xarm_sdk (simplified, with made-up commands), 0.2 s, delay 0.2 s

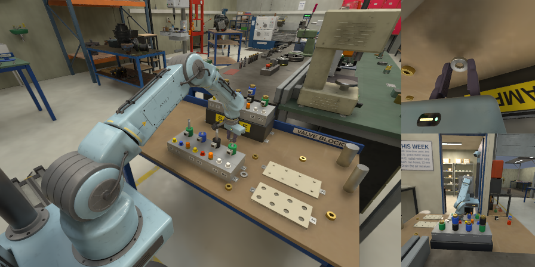R 704 1 43, 1 1 -100, 25 97 1, 30. Base. Camera -3 -343 572, 67 50 -55, 60 -80 0
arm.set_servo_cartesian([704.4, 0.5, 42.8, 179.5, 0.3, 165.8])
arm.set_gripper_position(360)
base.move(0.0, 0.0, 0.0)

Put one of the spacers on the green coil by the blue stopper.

arm.set_servo_cartesian([656.8, 67.2, 115.5, 179.6, 0.3, 165.8])
arm.set_gripper_position(6)
base.move(0.0, 0.2, 0.0)
